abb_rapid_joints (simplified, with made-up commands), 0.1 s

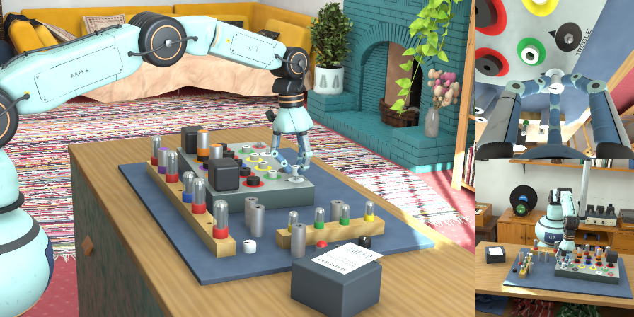R joints -11 62 42 -7 68 32, 692 107 93, 7 -9 -99, 94 -32 10, 21, tips 0 -16 146, 17 11 146, -18 10 146. Torso joints 311. Base. Camera -61 -1370 646, 36 88 -31, 93 -37 1
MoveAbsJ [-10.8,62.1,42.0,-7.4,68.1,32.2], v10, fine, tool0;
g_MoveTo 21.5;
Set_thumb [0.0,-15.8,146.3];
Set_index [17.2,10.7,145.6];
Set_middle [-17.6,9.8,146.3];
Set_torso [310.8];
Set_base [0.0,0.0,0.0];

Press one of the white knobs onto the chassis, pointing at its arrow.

MoveAbsJ [-10.8,62.5,42.0,-7.4,67.7,32.3], v30, fine, tool0;
g_MoveTo 6.1;
Set_thumb [0.0,-9.4,143.4];
Set_index [9.2,5.7,141.6];
Set_middle [-6.6,5.8,141.3];
Set_base [-0.1,0.2,0.0];
